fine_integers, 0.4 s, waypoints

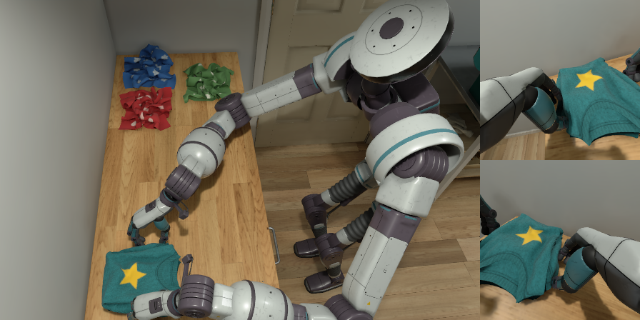R 815 128 856, 2 26 -97, 100 -8 0, 44, tips 21 26 153, 29 90 154, 6 90 155. L 822 338 865, 3 -25 -97, -100 -9 0, 44, tips 22 -26 153, 30 -90 155, 6 -90 154. Base. Camera 710 720 2019, -17 -59 -79, -98 20 5
81526,12839,85636,-21718,-19977,-2870,4391,2116,2593,15326,2943,9014,15449,568,9035,15466,82197,33795,86472,21797,-19993,2867,4416,2153,-2555,15284,2990,-9007,15488,578,-9015,15441,0,0,0

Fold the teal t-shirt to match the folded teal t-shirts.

81573,13583,85741,-21724,-19973,-2871,4378,2142,2663,15327,2946,8947,15447,572,8955,15461,82153,33080,86492,21781,-20034,2867,4416,2168,-2608,15285,2986,-8926,15485,582,-8935,15436,0,2,0
